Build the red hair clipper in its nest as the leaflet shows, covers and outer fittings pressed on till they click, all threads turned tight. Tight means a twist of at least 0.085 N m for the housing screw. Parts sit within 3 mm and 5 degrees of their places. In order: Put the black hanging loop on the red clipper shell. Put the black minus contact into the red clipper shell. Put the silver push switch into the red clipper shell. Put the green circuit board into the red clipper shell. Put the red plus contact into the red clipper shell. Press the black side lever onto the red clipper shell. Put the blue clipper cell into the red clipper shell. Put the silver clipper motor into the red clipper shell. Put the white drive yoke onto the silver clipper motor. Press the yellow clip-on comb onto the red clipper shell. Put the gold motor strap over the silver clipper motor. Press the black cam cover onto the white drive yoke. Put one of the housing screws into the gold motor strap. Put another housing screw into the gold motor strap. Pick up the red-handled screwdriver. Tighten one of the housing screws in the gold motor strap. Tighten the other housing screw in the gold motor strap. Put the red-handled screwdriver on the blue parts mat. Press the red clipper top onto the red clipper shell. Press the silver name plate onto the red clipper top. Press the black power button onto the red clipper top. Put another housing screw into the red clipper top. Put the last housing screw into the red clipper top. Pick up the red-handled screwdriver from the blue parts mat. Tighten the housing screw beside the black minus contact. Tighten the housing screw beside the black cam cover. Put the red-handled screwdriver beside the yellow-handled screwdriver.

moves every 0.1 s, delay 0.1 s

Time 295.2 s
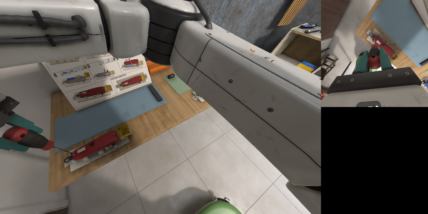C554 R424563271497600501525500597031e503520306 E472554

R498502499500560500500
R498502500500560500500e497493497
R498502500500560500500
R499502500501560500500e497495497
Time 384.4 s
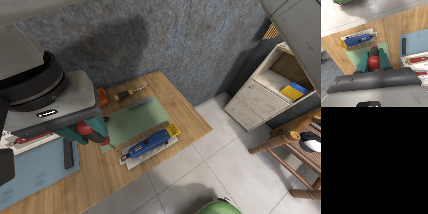C554 R466556272500600499409500458029e540498316 E472554

R500499502500501500500
R499499513501506500500
R497500527501513501500
R495500542502521501500
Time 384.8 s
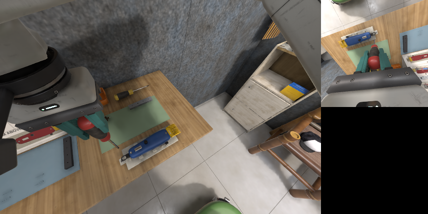C554 R465556276500600500407500463029e540498316 E472554

R494500553502526502500
R493499559503528502500e515497501
R493499561503529502500e511497500
R493499560503530503500e507498500
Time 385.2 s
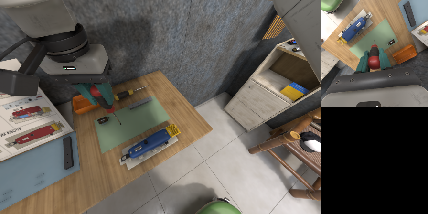C554 R463556298498600503400498501029e547498317 E472554

R493499560503530504500e504501501
R493499561502529504500e500503501
R492500561502529504500e496504501
R492499560502529504500e491505501
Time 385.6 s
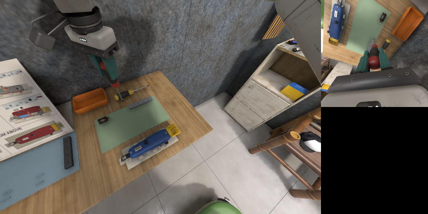C554 R460556324496600507410493543029e549498318 E472554

R492498559502529504500e489505500
R493500559502529505500e486506500
R493501557502527505500e482509500
R494509545502521504500e484512501
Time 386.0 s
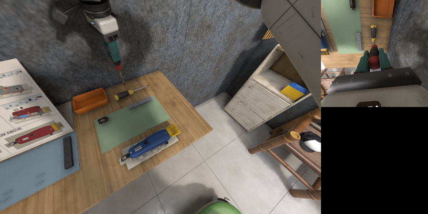C554 R457557353493599512441487579029e542502318 E472554

R495519529501514503500e489514502
R496527513501507502500
R498531504
R499529500
